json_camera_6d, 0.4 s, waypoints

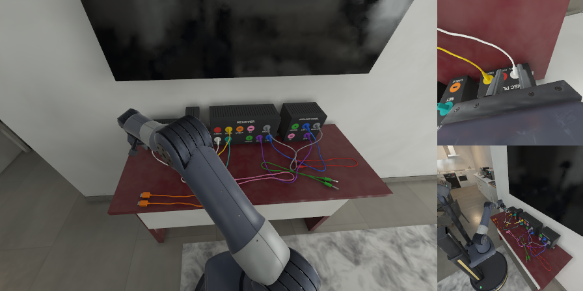R -314 4 813, -6 39 92, -99 12 -12, 31. Base. Head -6 46. Camera 676, 0 -70 -72
{"arm": {"position": [-0.314, 0.004, 0.813], "rotation": [0.151, 0.912, -0.380, -0.987, 0.115, -0.116], "gripper": 0.031}, "base": [0.000, 0.000, 0.000], "head": [-0.100, 0.798]}

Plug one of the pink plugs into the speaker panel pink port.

{"arm": {"position": [-0.216, 0.056, 0.760], "rotation": [0.535, 0.799, -0.275, -0.820, 0.411, -0.399], "gripper": 0.031}, "base": [0.000, 0.000, 0.000], "head": [-0.099, 0.798]}
